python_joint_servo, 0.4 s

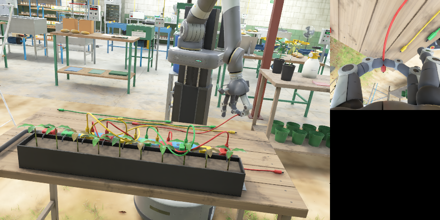R joints -44 35 3 127 52 13 122, 342 381 126, 0 28 -96, -67 -71 -20, 0, tips 0 -17 158, 30 94 176, 0 7 160, -30 98 175. Torso joints 875. Base. Camera 1640 534 572, -87 -36 -34, -41 91 9
arm.servo_j([-0.773, 0.617, 0.052, 2.208, 0.905, 0.231, 2.125])
arm.gripper.move(0.000)
arm.move_thumb(0.000, -0.017, 0.158)
arm.move_index(0.030, 0.094, 0.176)
arm.move_middle(0.000, 0.007, 0.160)
arm.move_ring(-0.030, 0.098, 0.175)
torso.move(0.875)
base.move(0.000, 0.000, 0.000)

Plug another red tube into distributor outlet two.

arm.servo_j([-0.404, 0.609, 0.282, 2.248, 0.864, 0.066, 1.770])
arm.move_thumb(0.000, -0.008, 0.153)
arm.move_middle(0.000, -0.007, 0.152)
arm.move_ring(-0.030, 0.096, 0.176)
